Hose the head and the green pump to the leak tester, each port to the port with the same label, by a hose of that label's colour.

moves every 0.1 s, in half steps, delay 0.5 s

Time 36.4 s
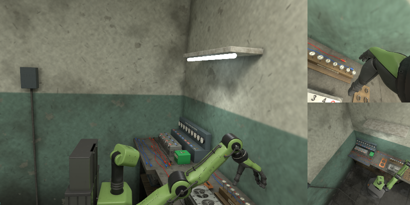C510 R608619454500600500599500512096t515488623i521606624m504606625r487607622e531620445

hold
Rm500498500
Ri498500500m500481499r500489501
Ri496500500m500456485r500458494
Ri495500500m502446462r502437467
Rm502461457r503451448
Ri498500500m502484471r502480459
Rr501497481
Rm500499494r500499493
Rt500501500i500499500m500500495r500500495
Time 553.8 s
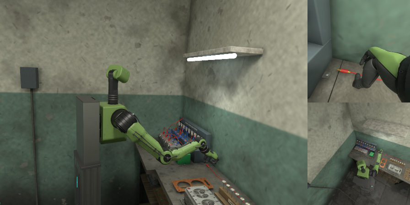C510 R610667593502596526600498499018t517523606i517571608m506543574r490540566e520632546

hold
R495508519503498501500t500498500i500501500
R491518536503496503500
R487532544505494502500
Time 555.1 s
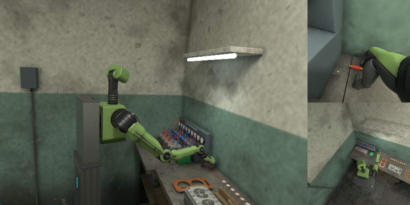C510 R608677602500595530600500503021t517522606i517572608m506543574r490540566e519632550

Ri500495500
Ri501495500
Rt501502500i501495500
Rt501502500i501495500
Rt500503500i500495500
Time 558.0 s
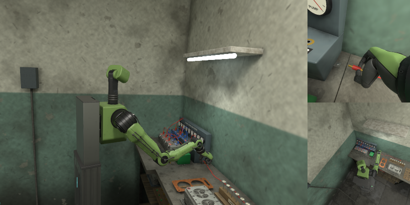C510 R596666593495598518599503512001t518535606i519556608m506544563r490543556e513639545

R477378501497474460500
R492378497495476455500
R522398489491482456500
R560436478486490460500
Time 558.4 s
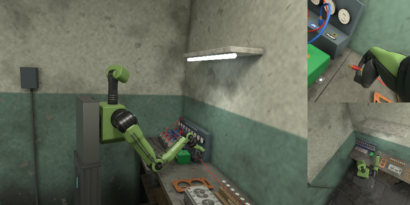C510 R581649587506600507594492534001t518535606i519556608m506544563r490543556e506645542

R577474472485498472500
R565504474488502485500
R538512483493502494500
R516510492
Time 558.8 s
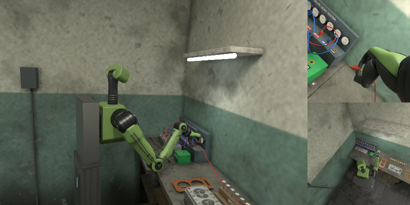C510 R581625586535594506581467549001t518535606i519556608m506544563r490543556e508644542

R503502497
R500500500
hold
hold
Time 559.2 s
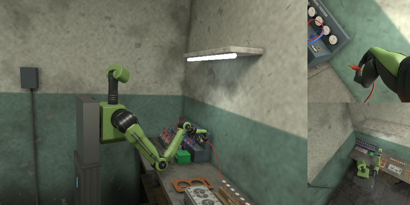C510 R594623581546589498576461553001t518535606i519556608m506544563r490543556e513641538

B500500502
B500500511
B500500527
R499500503 B500500544
R500500504 B500500557
B500500567
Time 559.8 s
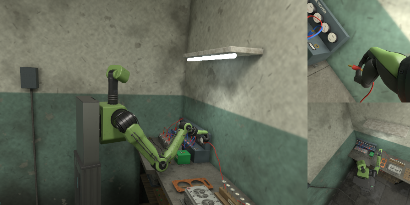C510 R595623580547588498576461552001t518535606i519556608m506544563r490543556e513641537

B500500573
R498498501 B500500576
B500500574
B500500568
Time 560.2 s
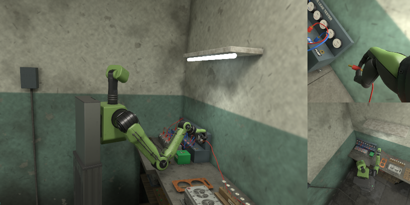C510 R591623595547588502571461559001t518535606i519556608m506544563r490543556e514641547

R500500500 B500500559
B500500547
R501500497 B500500532
B500500515
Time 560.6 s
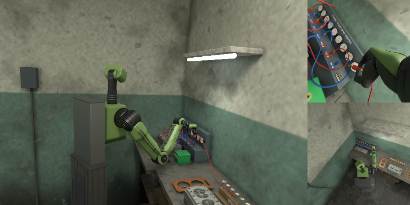C510 R579623629545588512557461572001t518535606i519556608m506544563r490543556e513641566

R501500497
hold
hold
hold
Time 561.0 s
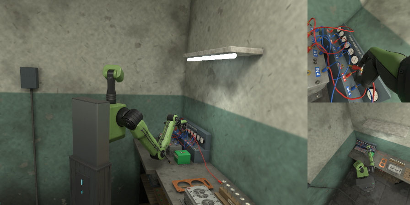C510 R565623652543588519545461580001t518535606i519556608m506544563r490543556e510641578

hold
hold
hold
hold
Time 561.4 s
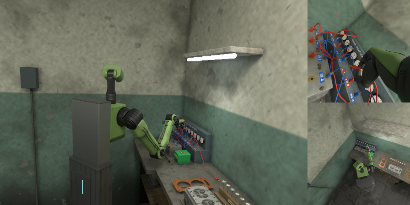C510 R564623654543588519544461581001t518535606i519556608m506544563r490543556e510641578

hold
R513486506497494486500
R527476513492488473500
R529482525483478462500
R521500537475470454500
R510526548469466454500
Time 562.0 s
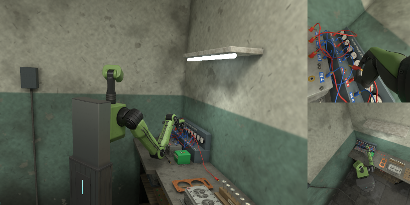C510 R564623654543588519544461581001t518535606i519556608m506544563r490543556e510641578

R505548552463466456500
R516552552461466455500
R532546548462470453500
R549544543465472449500
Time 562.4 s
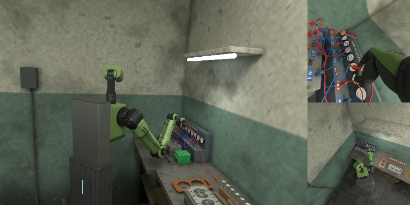C510 R569620659560578518522462590001t519535606i519556608m506544563r490543556e511640581

R557548536468476450500
R546550523477484464500
R523546510488492481500
R507530502
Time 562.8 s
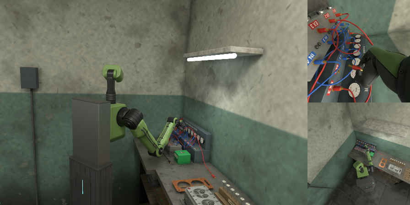C510 R574629669579560516491486599001t519535606i519556608m506544563r490543556e507639585

R500512500
R500502500500500500500t503525482i506475481m500501499r500501500
hold
hold
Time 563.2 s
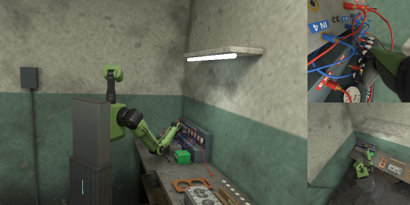C510 R583638674590541517479506597001t519535606i519556608m506544563r490543556e508638586

hold
hold
hold
hold
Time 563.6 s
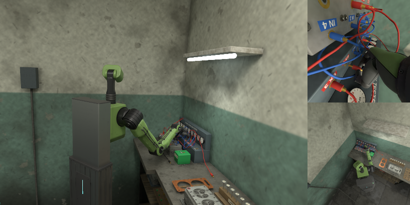C510 R584640674590540517478507597001t519535606i519556608m506545563r490543556e508638586

R499500503
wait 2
R500498500
hold
R501502504
R506508510499498498500
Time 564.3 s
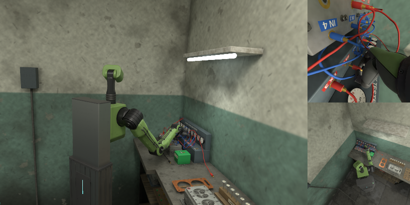C510 R583640674590540517478507597001t519535606i519556608m506545563r490543556e508638586

R507512512499498496500
R505510507
R501508502
R500506500
R498506501
hold
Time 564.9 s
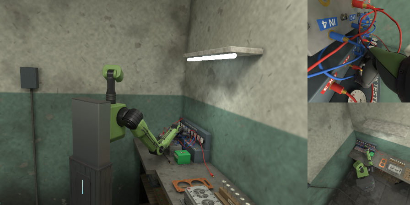C510 R584641676590540518478507597001t519535606i519556608m506545563r490543556e508637587

hold
R500504500
hold
hold
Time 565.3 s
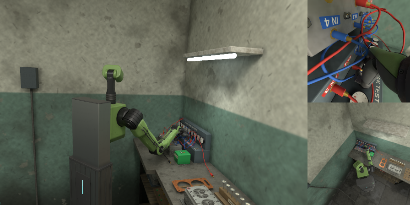C510 R585642676590539518477508597001t519535606i519556608m506545563r490543556e508637587

R499504496
R496504495
R496504495
R494506496
R493506494
R493506494501500502500
R495506493506502504500
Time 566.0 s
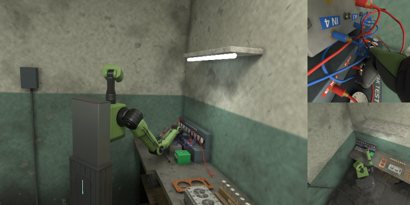C510 R584642676590539518477507597001t519535606i519556608m506545563r490543556e508638586

R498502494512506508500
R500502496515508511500
R500502496517506510500
R499504496511504506500
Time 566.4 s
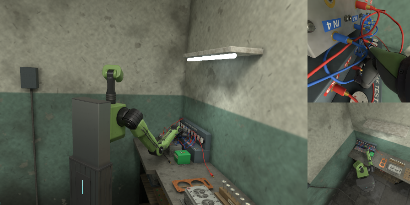C510 R583642675590539518477507597001t519535606i519556608m506545563r490543556e507639585

R497504499
hold
hold
R498508501498504512500t503527480i506473479
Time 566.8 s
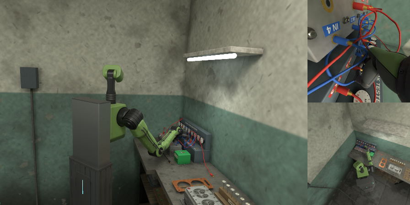C510 R583642674589542518481498598001t519535607i519556608m506545563r490543556e507640583

R498512501497506520500t504528479i507473478
R498516501500506517500t504528479
R497520499506504509500
R497524497508502503500
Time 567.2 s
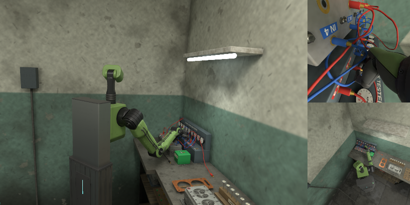C510 R583643673588543519482494598001t518535607i519556608m506545563r490543556e507640583

R497530497510502503500
R499530498510502504500
R500534496510502504500
R501538497508502503500
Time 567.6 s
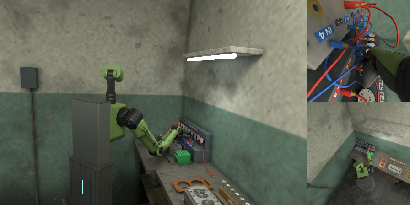C510 R583644673585550516486492599001t517535607i518557608m506545563r490543556e508639584

R501540497506502504500
R500538496509502505500
R498538494509502505500
R498538494506502504500
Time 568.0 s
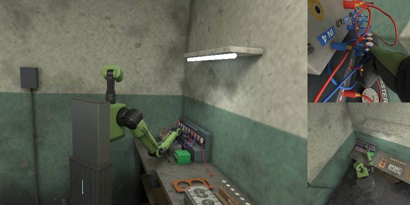C510 R583645673585550519488483598001t515535606i518557608m506545563r490543556e507641582

R501538497500500504500
R504538500486500503500
R508538503477498501500
hold
